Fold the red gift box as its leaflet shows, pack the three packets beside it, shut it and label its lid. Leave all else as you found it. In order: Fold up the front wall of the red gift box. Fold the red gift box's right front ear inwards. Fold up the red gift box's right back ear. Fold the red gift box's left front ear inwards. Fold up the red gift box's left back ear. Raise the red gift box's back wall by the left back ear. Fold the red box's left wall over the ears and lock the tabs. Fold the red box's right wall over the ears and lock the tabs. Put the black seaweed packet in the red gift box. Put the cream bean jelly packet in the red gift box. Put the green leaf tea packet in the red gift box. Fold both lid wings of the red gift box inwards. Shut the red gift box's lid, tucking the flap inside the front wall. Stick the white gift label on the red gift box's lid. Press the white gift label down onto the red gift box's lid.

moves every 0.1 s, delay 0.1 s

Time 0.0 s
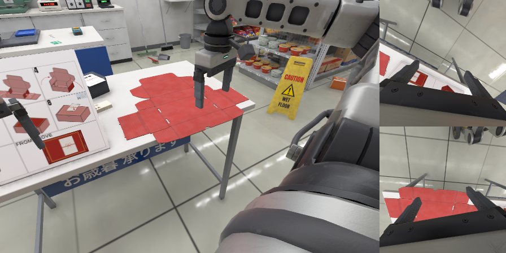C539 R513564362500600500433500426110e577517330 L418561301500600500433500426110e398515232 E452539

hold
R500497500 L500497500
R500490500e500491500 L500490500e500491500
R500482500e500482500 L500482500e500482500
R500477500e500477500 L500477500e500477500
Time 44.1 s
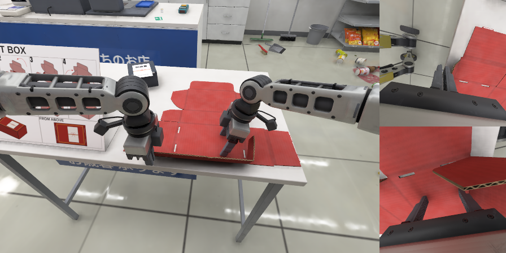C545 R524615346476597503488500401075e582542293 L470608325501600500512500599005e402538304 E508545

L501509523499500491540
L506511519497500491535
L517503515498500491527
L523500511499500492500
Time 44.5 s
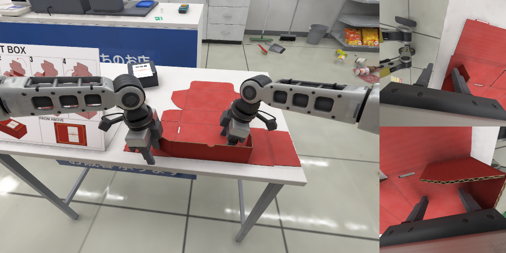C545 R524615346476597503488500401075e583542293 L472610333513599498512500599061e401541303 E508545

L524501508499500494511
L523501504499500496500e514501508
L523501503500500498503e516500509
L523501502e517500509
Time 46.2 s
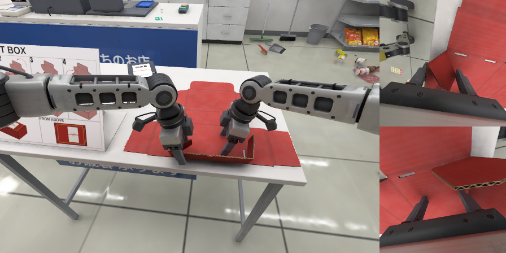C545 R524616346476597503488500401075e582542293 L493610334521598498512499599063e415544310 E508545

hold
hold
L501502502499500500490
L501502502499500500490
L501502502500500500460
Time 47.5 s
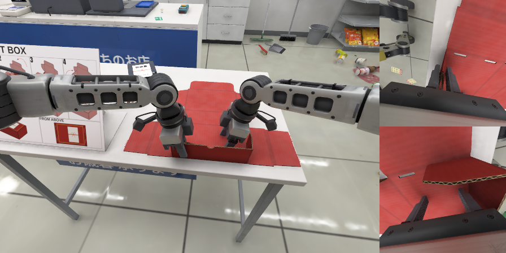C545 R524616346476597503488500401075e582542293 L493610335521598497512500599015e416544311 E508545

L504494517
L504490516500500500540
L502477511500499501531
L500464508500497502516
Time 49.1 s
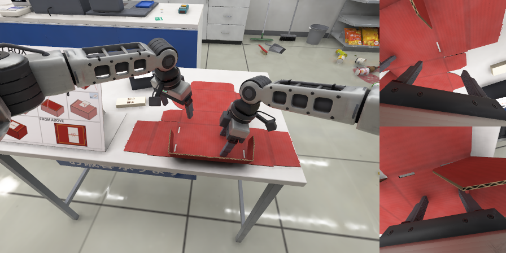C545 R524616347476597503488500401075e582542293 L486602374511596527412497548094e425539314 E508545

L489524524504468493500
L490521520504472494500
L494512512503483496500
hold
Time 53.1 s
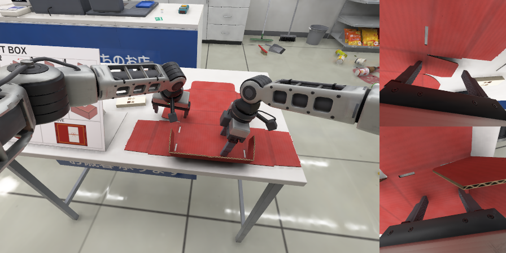C545 R524616347476597503488500401075e583542293 L480614382496592538401492510097e432544315 E508545

L511514497498501491500
L506511499498501497500
hold
L504508499499501502500
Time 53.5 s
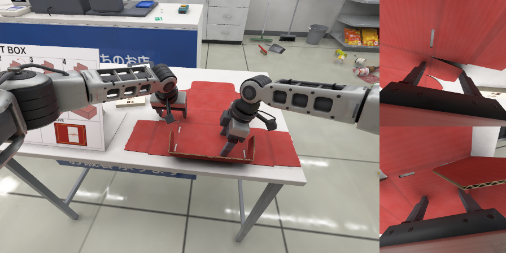C545 R524616347476597503488500401075e582542293 L482615382505593537401501511079e429546314 E508545

L504506499499501509500
L505503499500501517507
L506502499501501520500
L506501499501501519500
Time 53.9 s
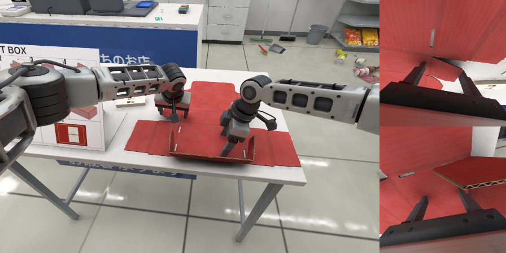C545 R524616347476597503488500401075e582542293 L482614382490592538402485510078e434545315 E508545

L507500499500501512500
L509497499
L512494500498501496500
L514490500498501490500
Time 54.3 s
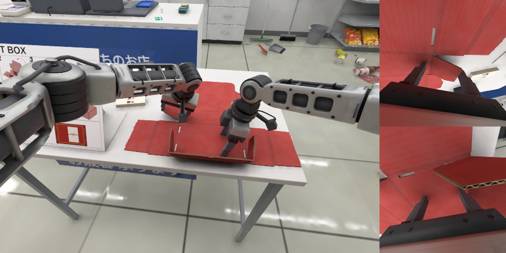C545 R524616347476597503488500401075e582542293 L484610381478589539404472510077e443543316 E508545

L514490501498501484500
L514491501497500481500
L515493500497501480500e478499498
L515495500497501480500e479501497
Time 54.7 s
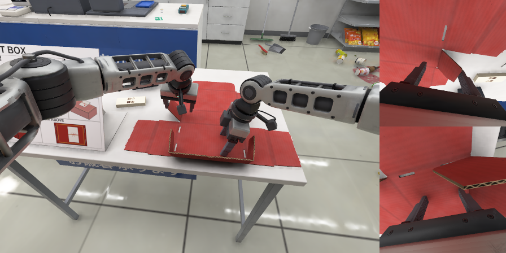C545 R524616347476597503488500401075e582542293 L489605381501593536401496511076e435541315 E508545

L517497500498500483500
L520500499498500486460
L524505499498500486460
L524511499498500486467
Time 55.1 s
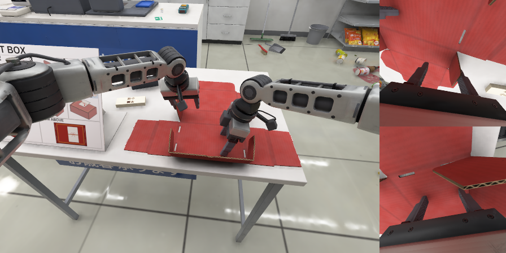C545 R524615347476597503488500401075e582542293 L497604380522591534403519511038e431544315 E508545

L522518499499500489500
L516520500499500493500
L508515501
hold
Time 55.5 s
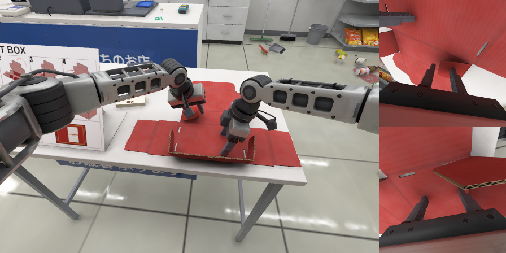C545 R524615347476597503488500401075e582542293 L504610379532589533405530511035e433549314 E508545

L501503502500500499500
hold
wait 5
L500503501
hold
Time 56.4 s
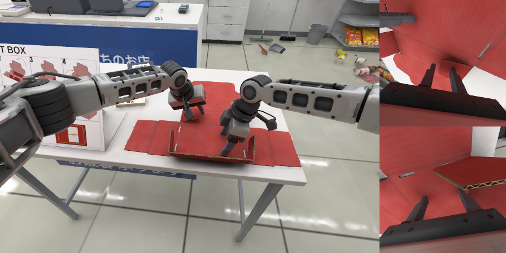C545 R524615347476597503488500401075e582542293 L504611379533588533406531511035e434550314 E508545

hold
hold
L493494503500500505500
L487486503500500509500
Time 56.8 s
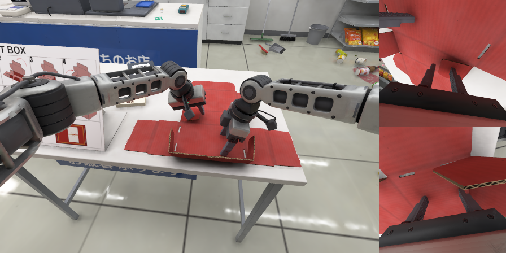C545 R524615347476597503488500401075e582542293 L504611379532589533405531511035e433549314 E508545

L482485505501500512500
L480492506501500514495e504484504
L481498511500500513500e509487503
L484503515499500511496
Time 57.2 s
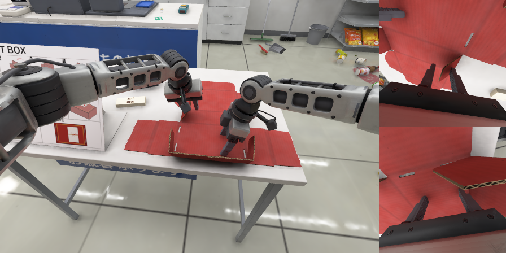C545 R524616347476597503488500401075e582542293 L497605380518592534402515511030e433544315 E508545

L485507518498500509500
L487507519498500507496
L492506512499500504500
L497504505500500502496
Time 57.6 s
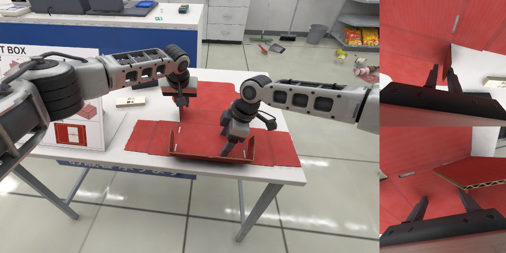C545 R524616347476597503488500401075e582542293 L490606388505594533401501511022e442543316 E508545

hold
L500502502500500500496
hold
L500502502499500500496
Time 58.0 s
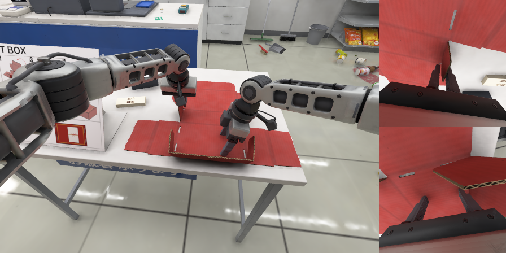C545 R524616347476597503488500401075e582542293 L489607388504594533401500511014e442543316 E508545

hold
L501502502500500500497
hold
L500502501500500500497
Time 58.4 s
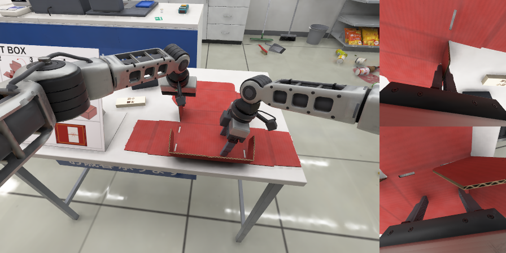C545 R524616347476597503488500401075e582542293 L490607388504594533401500512004e442543316 E508545

hold
hold
hold
L499497497505500500500
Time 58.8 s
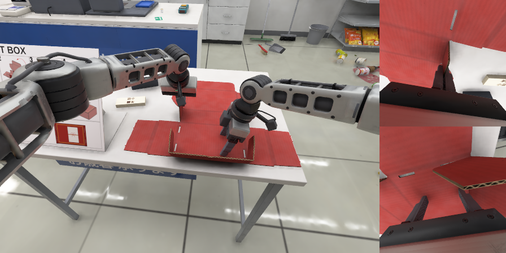C545 R524616347476597503488500401075e582542293 L490607388504594533401500512002e442543315 E508545

L499492491511500499506
L500490486511500499500
L501490484508500499500
L502491482506501499500
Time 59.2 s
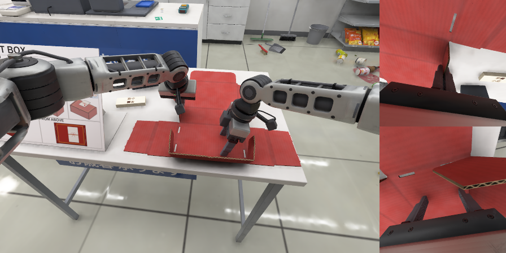C545 R524616346476597503489500401075e582542293 L489603383504587548401499511002e430541315 E508545

L502493480505501498500
L502495479503501499500e484493497
L502498479501501499500
L502500478
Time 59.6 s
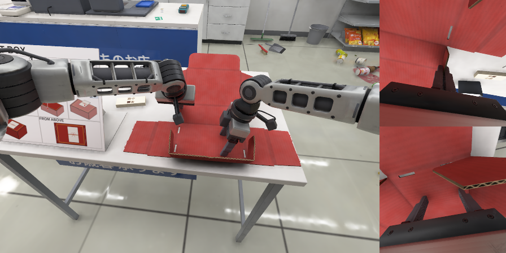C545 R524616346476597503489500401075e582542293 L488601377505584555400499510003e424540314 E508545

L502503477496502499500
L502507476494502500500
L502510477492502500500
L502514477490502500500
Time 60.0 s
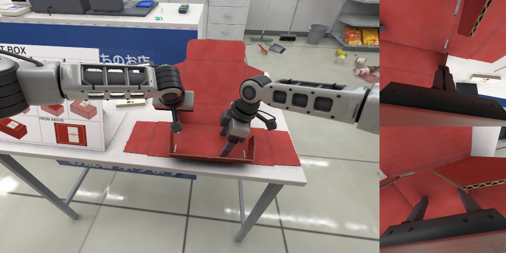C545 R524616346476597503490500401075e582542293 L487602368505585552400500510003e420539313 E508545

L502517478489502501500
L502521479488502501500
L503522482489502500500
L503516489492502500500
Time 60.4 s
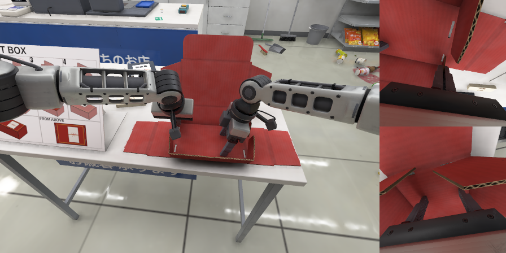C545 R524616347476597503490500401075e582542293 L486607361504591541400500510003e419541312 E508545

hold
hold
L503506498
hold
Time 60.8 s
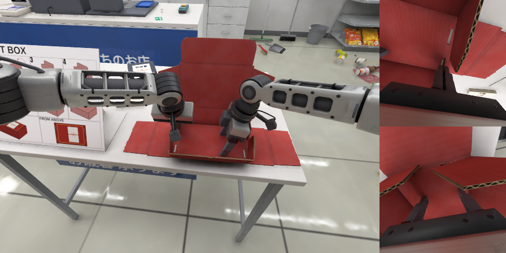C545 R524616346476597503490500401075e582542293 L487608360504592539401500510002e419542312 E508545

L503508497
L503509496e500500500
L503509497e500499500
L503507498498501500500
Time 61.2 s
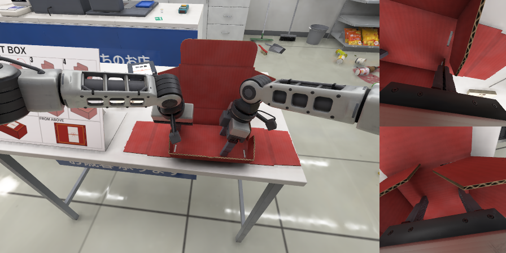C545 R524616347476597503490500401075e582542293 L487609359504592539401500510003e419541312 E508545

hold
hold
R503499500500514498500
R505482498500527497491
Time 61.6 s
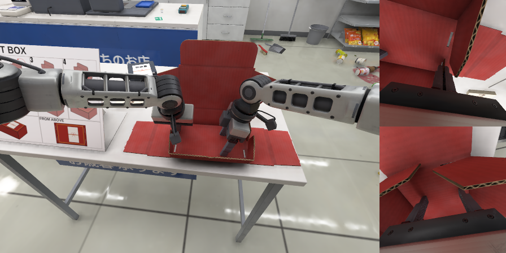C545 R524615346478597503483500401075e583541293 L487610358504592539401500510002e420541312 E508545

R506467498502532498500
R508462497503531498490e515470495 Le501501500
R509467497503531499500e514472493
R510473496503531500496e512479493
